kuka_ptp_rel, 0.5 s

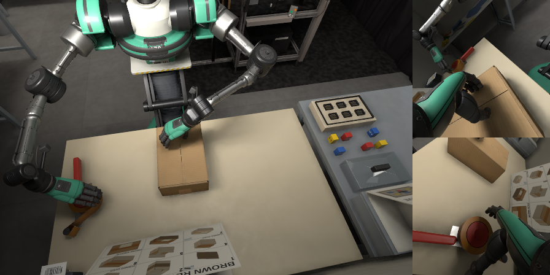R joints 75 41 -60 47 90 -85 -77, 593 -355 886, -5 -24 -97, 20 95 -24, 96, tips 15 -31 112, 21 124 112, 3 125 113, -13 126 109, -29 121 89. L joints 74 42 -74 104 95 -63 -37, 441 27 918, 1 0 -100, 2 100 0, 53, tips 15 -16 124, 20 -84 125, 4 -83 125, -12 -86 122, -27 -88 109. Torso joints 259. Base. Camera 924 60 1711, -50 9 -86, 17 98 0

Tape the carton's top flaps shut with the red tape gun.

R: PTP_REL {A1 -2.24, A2 -2.44, A3 0.15, A4 -4.31, A5 -0.67, A6 2.86, A7 -3.07}
R: GRIP(95.8)
R: SET_thumb({thumb_x 0.9, thumb_y 3.5, thumb_z 2.1})
R: SET_index({index_x 0.1, index_y -2.0, index_z 1.1})
R: SET_middle({middle_x 0.9, middle_y -2.0, middle_z 1.1})
R: SET_ring({ring_x 0.1, ring_y -2.0, ring_z 2.1})
R: SET_little({little_x -0.1, little_y -1.5, little_z 1.6})
L: GRIP(58.8)
